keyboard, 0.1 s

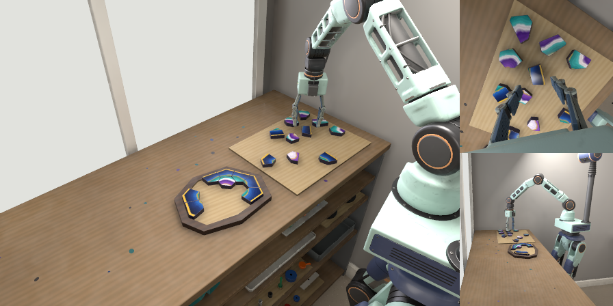R 279 683 1089, 0 100 -2, 99 0 -11, 73. Base. Camera 754, -1 61 80, 100 1 0

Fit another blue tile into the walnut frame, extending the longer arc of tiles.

> d2 f4 w3
